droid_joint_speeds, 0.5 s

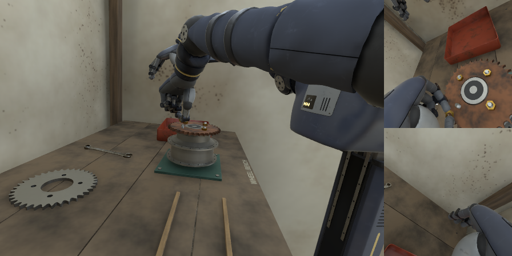R joints -25 135 28 104 98 -53 56, 564 -320 251, 0 0 -100, 98 -21 0, 96, tips 15 -12 123, 21 106 124, 4 106 125, -13 107 122, -28 104 102. L joints 88 32 -80 101 92 -62 -4, 512 2 137, 0 0 -100, -32 95 0, 1, tips 18 -34 107, 19 -55 107, 6 -44 63, -10 -41 57, -22 -42 51. Torso joints 639. Base. Camera 546 513 246, -13 -96 -23, -99 11 8

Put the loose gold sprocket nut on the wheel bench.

[0.00, 0.00, 0.00, -0.01, 0.00, 0.00, -0.01, 0.00, 0.000, 0.000, 0.000, 0.000, 0.000, 0.000, 0.000, 0.000, 0.000, 0.000, 0.000, 0.000, 0.000, 0.000, 0.000, -0.12, 0.32, -0.10, 0.10, -0.34, 0.14, 0.39, 1.00, 0.001, -0.002, -0.001, 0.000, 0.000, 0.002, 0.000, -0.001, -0.002, -0.001, -0.002, -0.002, 0.000, 0.000, 0.000, -0.001, 0.000, 0.000, 0.000]
